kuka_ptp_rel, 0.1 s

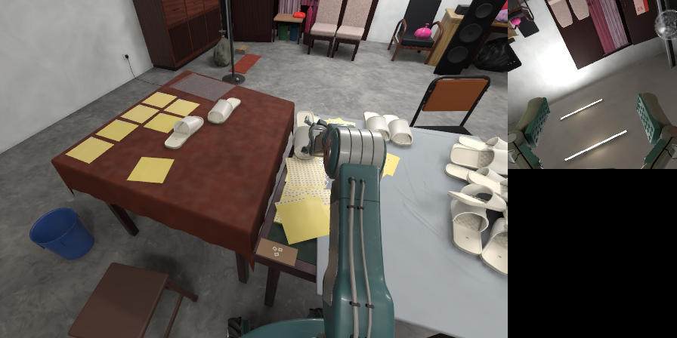R joints 13 55 78 1 -35 -161, 802 -189 934, 96 -24 -14, 27 90 33, 70. Base. Head -6 46. Camera 23 146 1484, 69 -7 -72, -10 -99 0

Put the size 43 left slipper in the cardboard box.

; hold
